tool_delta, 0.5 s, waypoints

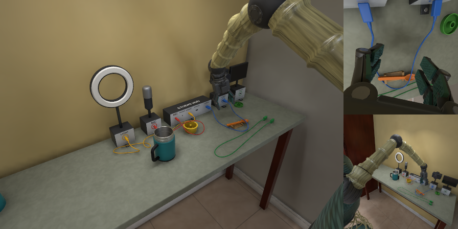R 276 530 1004, 27 96 6, 94 -28 18, 75. Base. Camera 624, -2 51 86, 100 4 0

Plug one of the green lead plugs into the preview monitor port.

R451607532517486564500 B500500500
